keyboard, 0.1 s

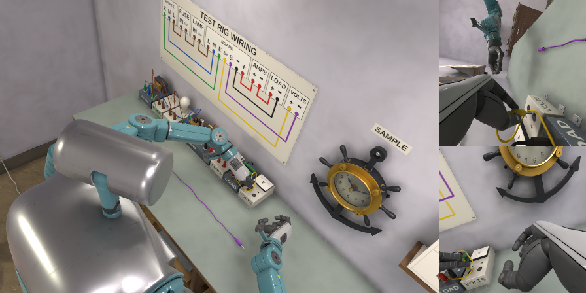R 307 1009 619, -25 50 83, 96 0 28, 13, tips 18 27 106, 18 66 108, 7 43 74. L 253 1050 785, 59 81 2, -39 26 88, 0, tips 11 -37 124, 16 -57 126, 7 -46 62. Base. Camera 1136, 10 73 67, 99 -13 0

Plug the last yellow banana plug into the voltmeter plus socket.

L> d2 s3
